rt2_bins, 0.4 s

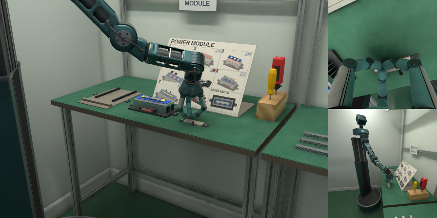R 549 0 816, 0 0 -100, -13 -99 0, 3, tips 0 -10 136, 9 5 137, -9 5 136. Base. Camera 159 -1182 1303, 22 91 -34, 97 -24 -1

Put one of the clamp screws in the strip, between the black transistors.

0 128 128 139 128 128 128 255 128 128 128 128 128 128 128 128 128 128 128 128
